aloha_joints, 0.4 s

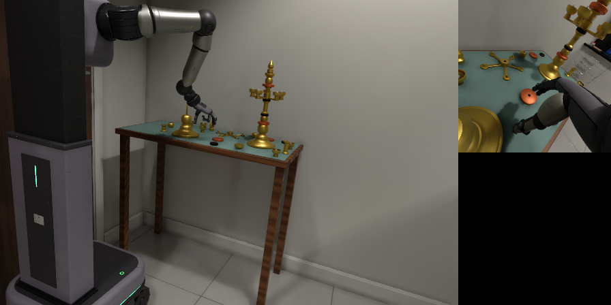R joints 109 39 20 110 32 56 -2, 489 -263 846, 34 16 -93, 42 -91 0, 71, tips 12 -3 105, 20 81 106, 5 81 105, -8 34 55. Torso joints 839. Base. Camera -802 -899 1089, 90 35 -25, 38 -92 10
[1.897, 0.683, 0.344, 1.926, 0.564, 0.984, -0.044, 0.89, 0.012, -0.003, 0.105, 0.020, 0.081, 0.106, 0.005, 0.081, 0.105, -0.008, 0.034, 0.055, 0.839, 0.000, 0.000, 0.000]

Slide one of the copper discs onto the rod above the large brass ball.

[1.746, 0.693, 0.330, 1.626, 0.508, 0.771, -0.064, 0.88, 0.012, -0.002, 0.105, 0.020, 0.081, 0.106, 0.005, 0.081, 0.105, -0.008, 0.034, 0.055, 0.839, 0.000, 0.000, 0.000]
